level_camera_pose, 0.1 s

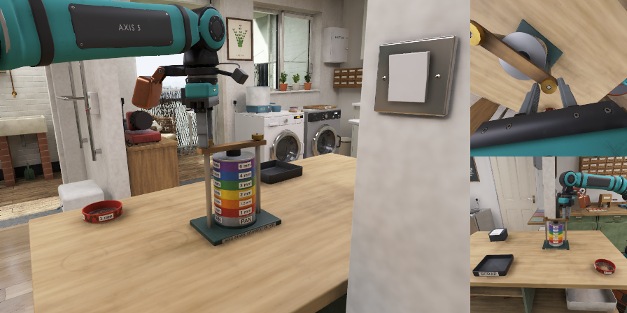R -67 119 661, 0 100 0, -13 0 -99, 36. Base. Camera 342, -1 23 97, 100 2 0
R483530415500600500487500401036 B500500500

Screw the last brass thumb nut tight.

R483530415500600500495500400016
